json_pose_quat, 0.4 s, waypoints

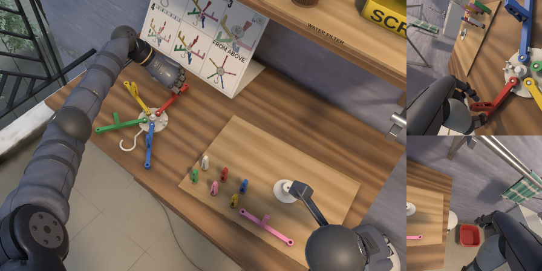R 561 29 282, 0 0 -100, 100 0 0, 96, tips 15 -12 123, 21 106 124, 4 106 125, -13 107 122, -28 104 102. L 493 689 60, 42 19 -89, -44 90 -1, 11, tips 21 -26 125, 21 -67 126, 6 -38 69, -10 -40 66, -21 -39 60. Camera 226 -43 957, 26 49 -83, 91 -40 4
{"right": {"position": [0.561, 0.029, 0.282], "rotation": [0.000, 0.707, 0.707, 0.000], "gripper": 0.096, "thumb": [0.015, -0.012, 0.123], "index": [0.021, 0.106, 0.124], "middle": [0.004, 0.106, 0.125], "ring": [-0.013, 0.107, 0.122], "little": [-0.028, 0.104, 0.102]}, "left": {"position": [0.493, 0.689, 0.060], "rotation": [0.235, -0.222, 0.945, 0.047], "gripper": 0.011, "thumb": [0.021, -0.026, 0.125], "index": [0.021, -0.067, 0.126], "middle": [0.006, -0.038, 0.069], "ring": [-0.010, -0.040, 0.066], "little": [-0.021, -0.039, 0.060]}}

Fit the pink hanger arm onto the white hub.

{"left": {"position": [0.487, 0.683, 0.093], "rotation": [0.235, -0.220, 0.946, 0.046], "middle": [0.006, -0.037, 0.070], "ring": [-0.010, -0.039, 0.066]}}
